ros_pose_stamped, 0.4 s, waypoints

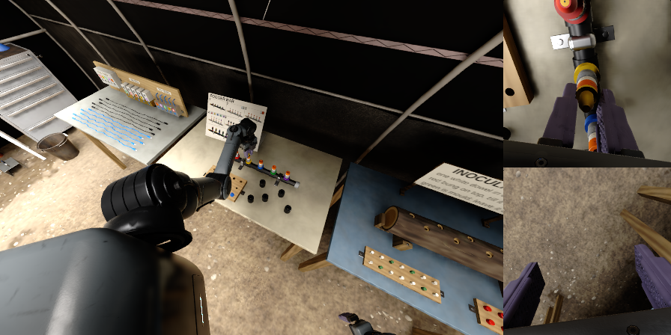R 469 -163 925, 0 0 -100, 0 100 0, 94. L 345 688 951, 0 0 -100, 90 43 0, 24. Base. Head 73 55. Camera 181 69 1720, 16 55 -82, 96 -29 0
right_pose: {position: {x: 0.4687, y: -0.1628, z: 0.9250}, orientation: {x: 0.000, y: -1.000, z: 0.000, w: 0.000}}
right_gripper: {position: 0.0940}
left_pose: {position: {x: 0.3452, y: 0.6881, z: 0.9505}, orientation: {x: 0.534, y: 0.846, z: -0.002, w: 0.000}}
left_gripper: {position: 0.0236}
base: {forward: 0.0000, left: 0.0000, turn_left: 0.000}
head: {pan: 1.282, tilt: 0.958}

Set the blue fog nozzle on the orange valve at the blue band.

right_pose: {position: {x: 0.4686, y: -0.1631, z: 0.9253}, orientation: {x: 0.000, y: -1.000, z: 0.000, w: 0.000}}
left_pose: {position: {x: 0.3440, y: 0.6883, z: 0.9564}, orientation: {x: 0.548, y: 0.836, z: -0.001, w: -0.001}}
left_gripper: {position: 0.0284}
base: {forward: -0.0001, left: 0.0000, turn_left: 0.000}
